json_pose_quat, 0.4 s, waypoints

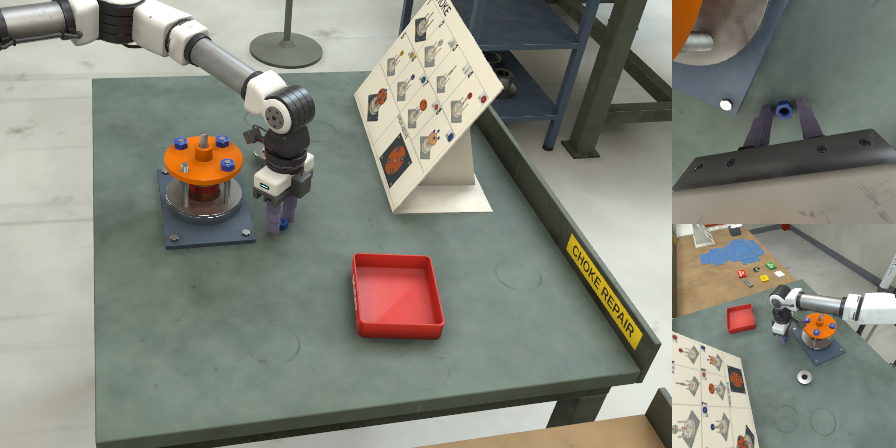R 782 -216 12, 0 0 -100, 84 54 0, 35. Base. Camera 327 -1217 896, 38 68 -62, 90 -42 10
{"arm": {"position": [0.782, -0.216, 0.012], "rotation": [0.001, -0.479, -0.878, 0.001], "gripper": 0.035}, "base": [0.000, 0.000, 0.000]}

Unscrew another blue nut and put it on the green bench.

{"arm": {"position": [0.782, -0.216, 0.031], "rotation": [0.001, -0.511, -0.860, 0.001], "gripper": 0.036}}
